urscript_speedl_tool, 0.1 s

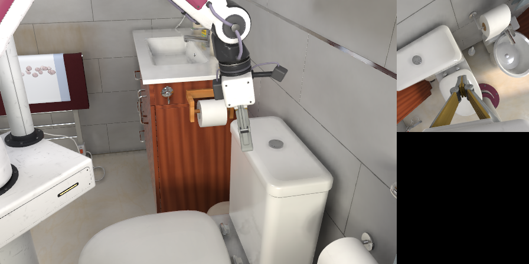R 109 426 742, 19 98 4, -5 6 -100, 0. Camera 1338, 0 47 88, 100 0 0

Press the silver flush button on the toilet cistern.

speedl(in_tool([0.121, -0.193, 0.059, 0.06, 0.10, -0.31]), a=5)
rq_move(255)
